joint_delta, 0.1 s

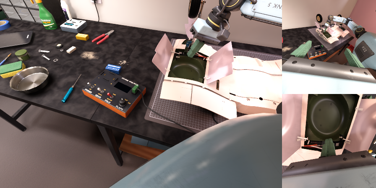R joints 41 90 -44 102 -76 72 -148, 391 -471 989, 22 29 -93, 35 87 35, 0. L joints 78 45 -45 90 -42 79 -43, 440 130 1273, -15 -94 -30, -99 14 6, 110. Torso joints 296. Camera 86 -41 1323, 54 -34 -77, -53 -85 0

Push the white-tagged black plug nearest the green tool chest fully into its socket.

R504483506474510534418501 L500500500500500500500500
